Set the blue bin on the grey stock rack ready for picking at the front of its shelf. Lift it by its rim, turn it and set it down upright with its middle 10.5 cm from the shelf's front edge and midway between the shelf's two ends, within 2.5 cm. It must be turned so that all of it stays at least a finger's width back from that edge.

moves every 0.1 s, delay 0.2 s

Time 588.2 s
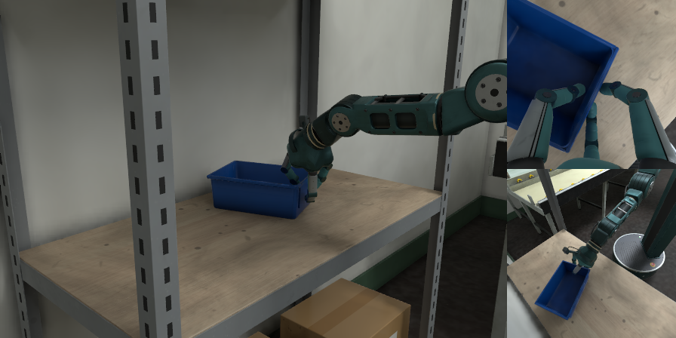C515 R531583518502587550590520461025t500481653i519511652m481511652e595521441

Rt500505500i496498500m504498500
Rt500505500i496498500m504498500
Rt500505500i496498500m504498500
Rt500505500i496498500m504498500
Rt500500499i496498500m505497500
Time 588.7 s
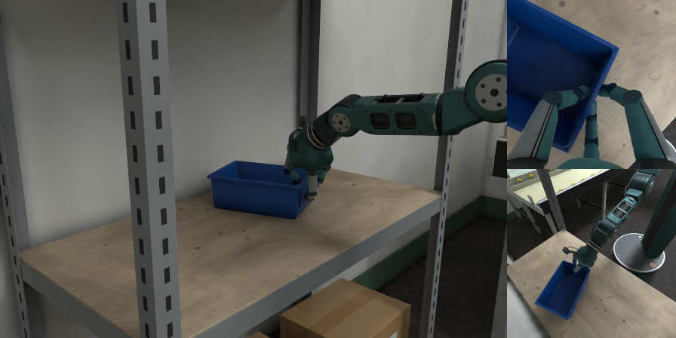C515 R531583518502587550590520461013t500488653i514508652m486508652e595521441

Rt500500499i496497500
Ri495497500m506497499
Ri495497500m506496499
Ri499500499m506496499
Rt500505498i495497497m505497497
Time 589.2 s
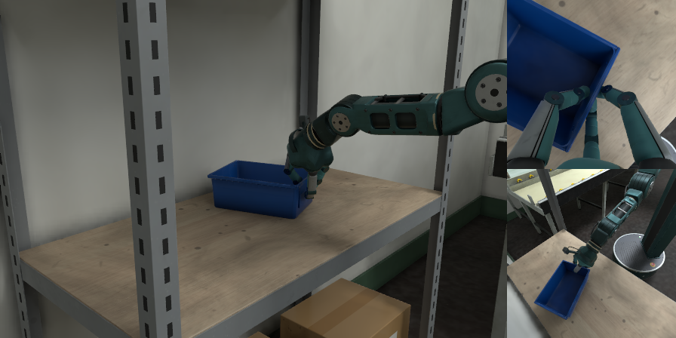C515 R531583518502587550590520461006t500488653i509505653m490506653e595521441

Rt500514493i485491490m515491490
R500500500t500522487i476486482m524486481
Rt500525484i474484478m527484477
Ri473485478m527484477
Rt500524485
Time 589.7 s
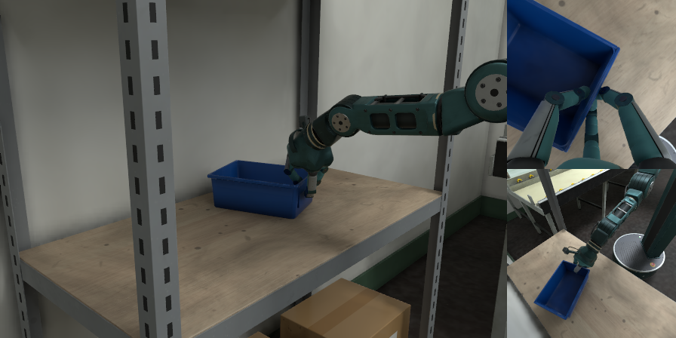C515 R531584518502587550590520461000t500489653i505503652m494504652e595521441

hold
hold
R500493500
R500487500
R500483500
